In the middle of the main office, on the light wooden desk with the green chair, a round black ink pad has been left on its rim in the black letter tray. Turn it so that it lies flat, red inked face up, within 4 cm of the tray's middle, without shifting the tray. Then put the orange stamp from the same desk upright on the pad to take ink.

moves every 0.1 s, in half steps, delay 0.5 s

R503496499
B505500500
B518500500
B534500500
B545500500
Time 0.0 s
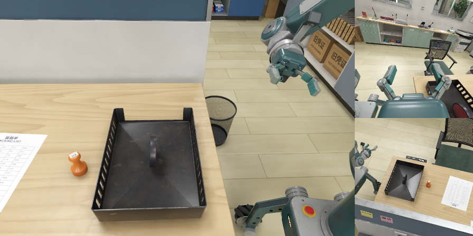C543 R557565342486508401404476512070

B545500500
R502498501 B537500500
B521500500
hold
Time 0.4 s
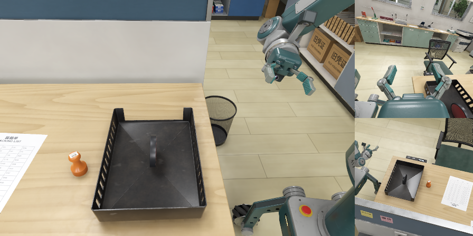C543 R552565342486508401404476512070

hold
hold
hold
hold
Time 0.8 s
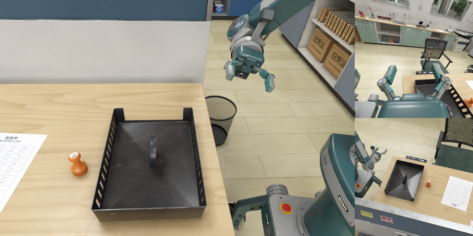C543 R536565344486508401403477511070

R498502499506500499500
R489508498513502499500
R479518495526502498500
R470528494536502498500
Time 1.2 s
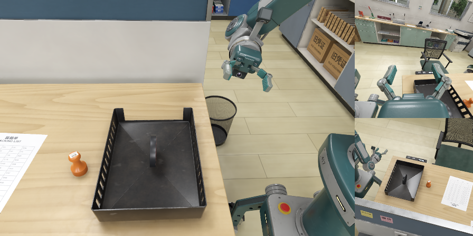C543 R535565344486508401403477512070

R461536493546504497500
R457540492551506493500
R454540493553506493500
R456542494554504496500
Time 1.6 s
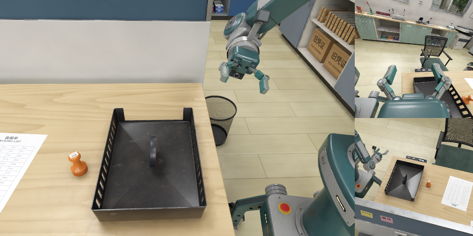C543 R533566344486512402403477511070

R456542494554504496500
R455542496555506494500
R455540496554506496500
R455540496554504496500
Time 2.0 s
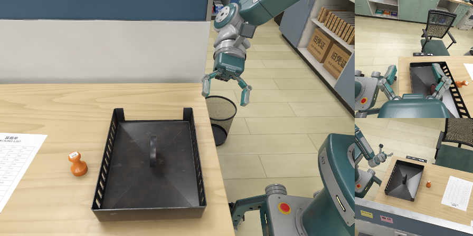C543 R523575342484547413403478505070

R457540495554504496500
R456540497554506496500
R456540497554506496500
R456540497555506494500
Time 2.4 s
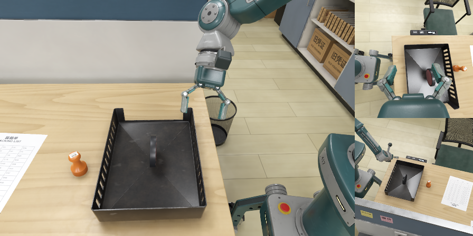C543 R513585342485578439402480500070

R456540497555504494500
R455540498554504496500
R460542502551504496500
R468546507548506497500
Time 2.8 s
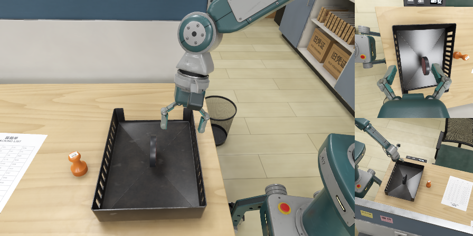C543 R502594341486596474401485496070

R479548513544504496500
R489544517536504498500
R497532515523502499500
R502518511514502497500
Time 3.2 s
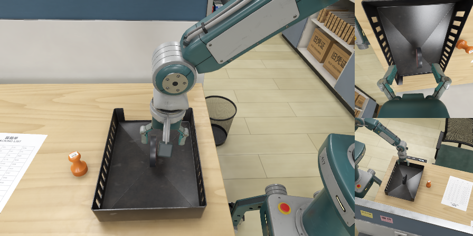C543 R492603339489599513401490494070

R504508508
R504504505503500499500
hold
hold
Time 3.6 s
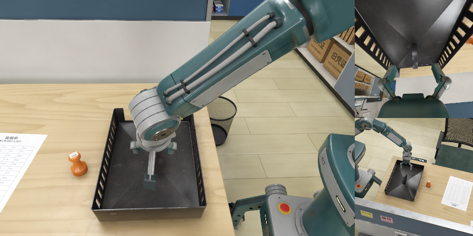C543 R487612341492592539400493495070

hold
hold
hold
R503494502
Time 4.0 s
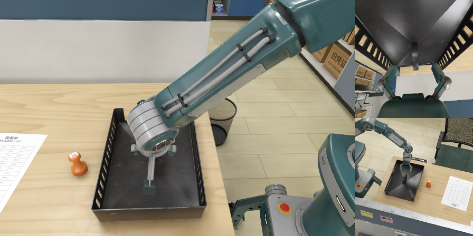C543 R487616343493589544400495495070

R505494503
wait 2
R500502510
R498510521
R495518533500498500500
R495524540
R497528537499498502500
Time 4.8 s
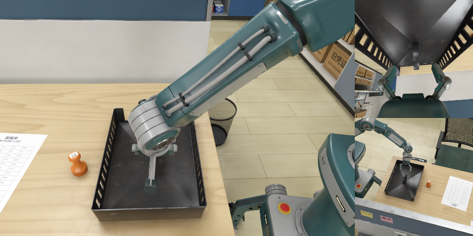C543 R488615343493589545400495495070

R498524528
R498516518502498501500
R500510510
R501504506500500500500
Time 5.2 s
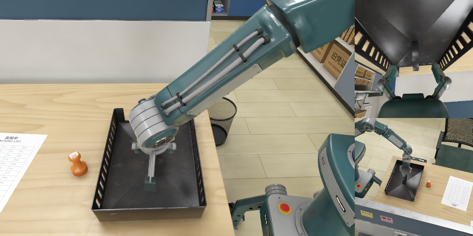C543 R487618347493589545400495494070

hold
hold
hold
R502496501500500500460
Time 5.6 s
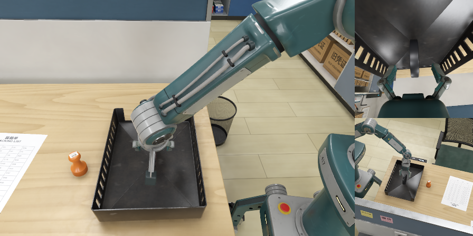C543 R486623352492589544400495494070

R502496501500500500460
R502498501500500500460
R503498502500500500460
R503496502500500500460
R502496501499500502475
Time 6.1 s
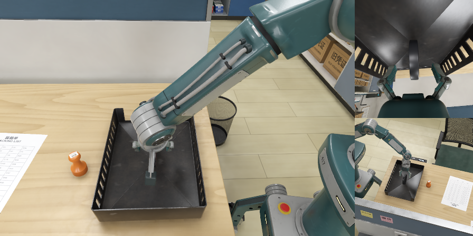C543 R486625353492589545400495493070

hold
R502498501500500500500
R502496501
R502494501499502502500
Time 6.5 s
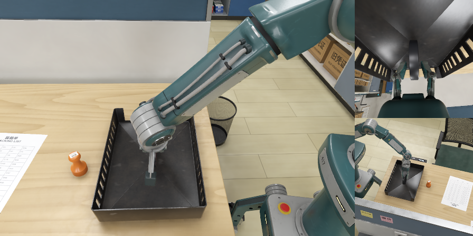C543 R486625353492589545400495493023

R502488501494508501500
R501484503492518502500
R498482503486528503500
R497484505481536506500
R497486505478544507500
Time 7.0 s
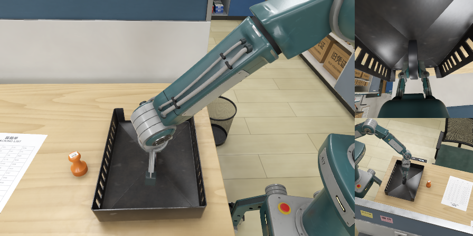C543 R486624353492589545400495493015

R497488505477548506500
R497492505475548505500
R495494507475548505500
R498496506476550507500
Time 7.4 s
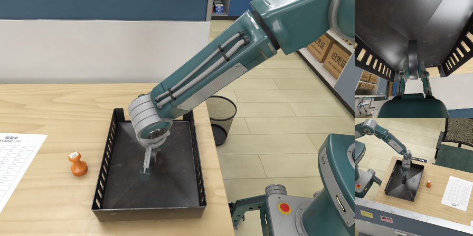C543 R485622353496592540400493506015

R498496506476550507500
R498496506477548506500
R498496506475548505500
R499496504476548507500
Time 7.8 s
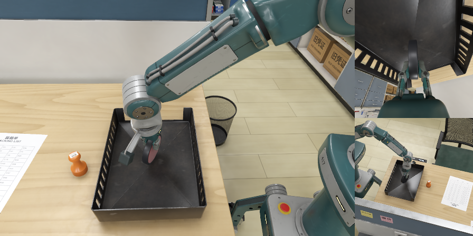C543 R484621354503597524409493540015

R501496506476548507500
R501496506474548506500
R499496504474550506500
R502496504477550506500
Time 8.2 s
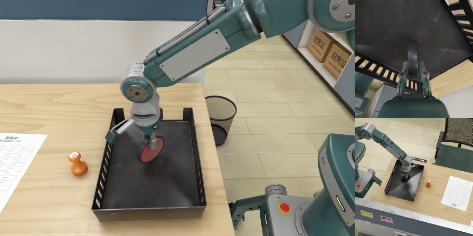C543 R484621355503600506427498569015

R502498504477548506500
R502498504477548506500
R501500503477548506500
R502500501476550507500
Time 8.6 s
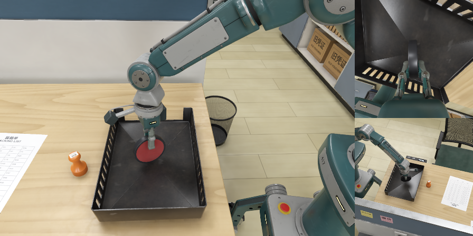C543 R483621356496599485460512591015

R503500502476548507500
R503500502476548507500
R503502502475548505500
R502502501475548505500
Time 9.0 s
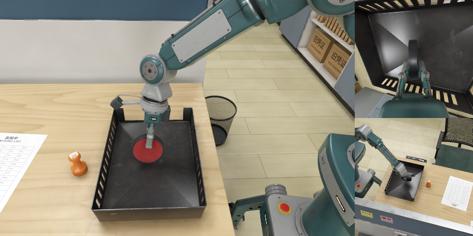C543 R483621357484594471494528596015

R501502498476548507500
R501502498476548507500
R503504499477548506500
R503506499478546507500
